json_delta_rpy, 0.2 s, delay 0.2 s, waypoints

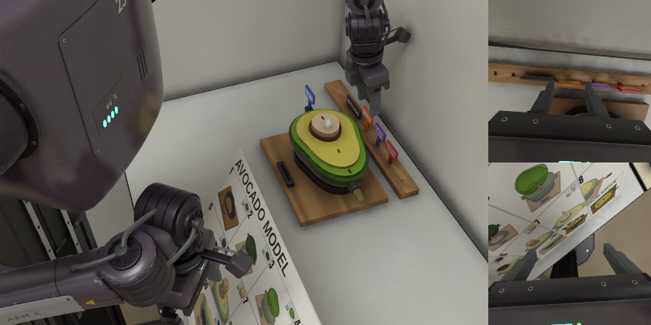R 213 -57 198, 9 0 -100, 0 -100 0, 110. L 360 588 97, 12 8 -99, 59 -81 1, 49. Base. Camera 447 -454 955, -25 66 -71, 95 31 -5

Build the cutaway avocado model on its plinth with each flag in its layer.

{"right": {"position": {"x": 0.1, "y": -0.2, "z": -0.1}}, "left": {"position": {"x": 1.1, "y": 1.0, "z": -10.2}, "rotation": {"roll": 0.5, "pitch": -0.3, "yaw": 0.1}}, "base": {"forward": -0.4, "left": -0.8, "turn_left": 0.0}}
